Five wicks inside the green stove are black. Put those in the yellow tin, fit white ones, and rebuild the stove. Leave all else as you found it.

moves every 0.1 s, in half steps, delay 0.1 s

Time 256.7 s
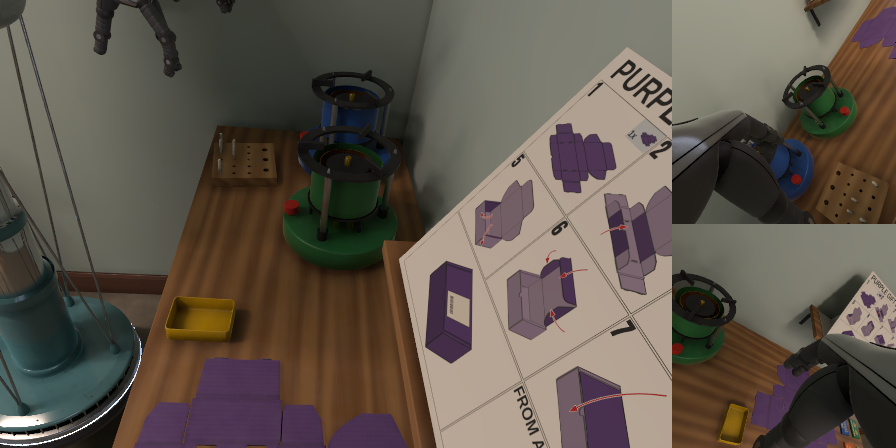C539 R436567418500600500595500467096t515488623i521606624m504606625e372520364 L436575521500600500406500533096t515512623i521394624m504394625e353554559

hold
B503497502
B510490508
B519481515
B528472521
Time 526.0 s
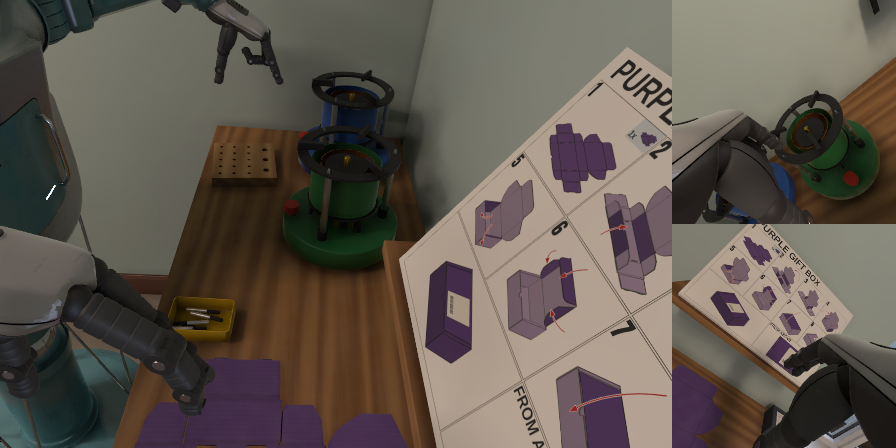C539 R471567292529596497595471488096t515488623i521606624m504606625e375565273 L469590463505600499401505491065t515508624i516399625m506457574e421566528

L500500500
hold
hold
hold
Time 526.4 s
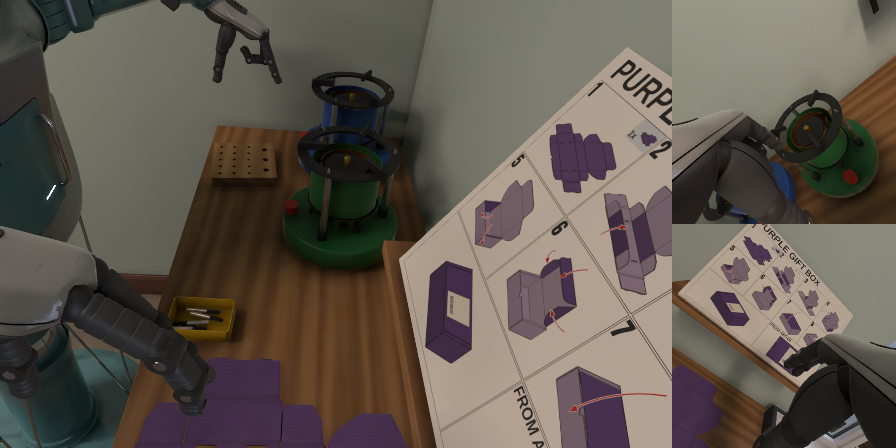C539 R471567292529596496595471488096t515488623i521606624m504606625e375565273 L468590463505600499401504491065t515508624i516399625m506457574e421565528

hold
hold
hold
hold
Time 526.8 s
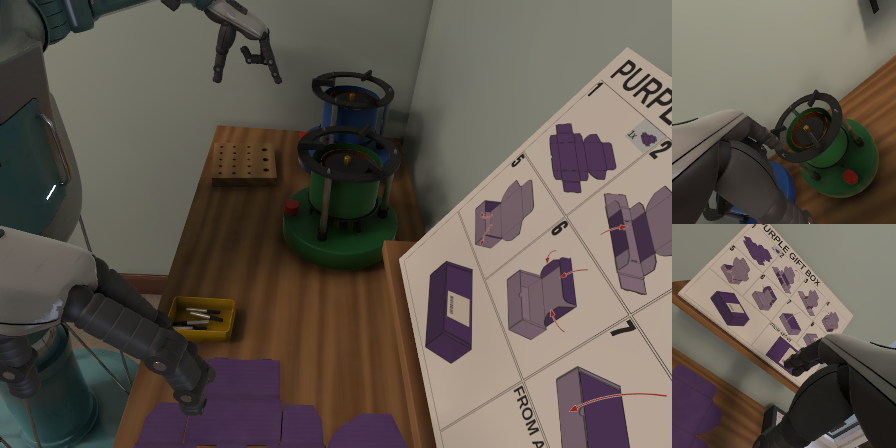C539 R471567292529596496595471488096t515488623i521606624m504606625e375565273 L468590463504600499401504491065t515508624i516399625m506457574e421565528

done
